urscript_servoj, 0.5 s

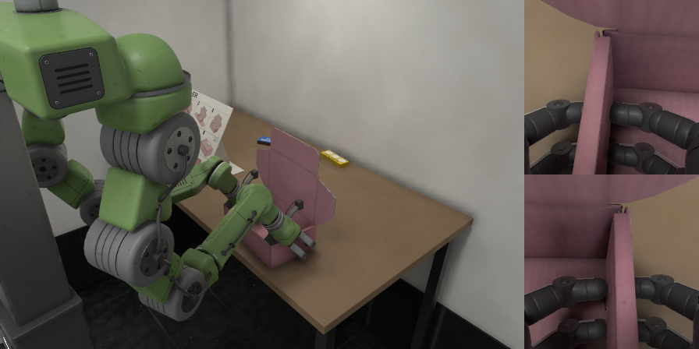R joints -15 -27 41 87 135 85 -90, 513 -165 797, 56 -19 -81, -18 -98 10, 8, tips 19 -10 126, 18 14 128, -18 12 126, -18 -12 127. L joints -22 -17 38 79 146 76 -96, 560 59 794, 61 -3 -79, -12 -99 -5, 5, tips 18 5 128, 18 -16 130, -18 -17 130, -18 4 128. Torso joints 692. Base. Camera -217 -720 1541, 63 61 -49, 70 -72 0
servoj([-0.2616, -0.4745, 0.7217, 1.5237, 2.3624, 1.4815, -1.5632]) # right
rq_move(239) # right
set_thumb([0.019, -0.010, 0.126]) # right
set_index([0.018, 0.014, 0.128]) # right
set_middle([-0.018, 0.012, 0.126]) # right
set_ring([-0.018, -0.012, 0.127]) # right
servoj([-0.3794, -0.2909, 0.6654, 1.3743, 2.5499, 1.3328, -1.6694]) # left
rq_move(246) # left
set_thumb([0.018, 0.005, 0.128]) # left
set_index([0.018, -0.016, 0.130]) # left
set_middle([-0.018, -0.017, 0.130]) # left
set_ring([-0.018, 0.004, 0.128]) # left
set_torso([0.692])
set_base([0.000, 0.000, 0.0000])

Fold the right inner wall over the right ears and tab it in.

servoj([-0.2692, -0.4910, 0.6650, 1.5330, 2.3683, 1.3545, -1.4769]) # right
rq_move(223) # right
set_thumb([0.019, -0.015, 0.127]) # right
set_index([0.018, 0.017, 0.129]) # right
set_middle([-0.018, 0.015, 0.127]) # right
set_ring([-0.018, -0.015, 0.127]) # right
servoj([-0.3699, -0.2885, 0.6649, 1.3721, 2.5789, 1.3340, -1.6825]) # left
rq_move(255) # left
set_thumb([0.018, -0.005, 0.123]) # left
set_index([0.018, 0.003, 0.120]) # left
set_middle([-0.018, 0.007, 0.112]) # left
set_ring([-0.018, -0.013, 0.114]) # left
set_torso([0.691])
set_base([0.000, 0.000, -0.0003])
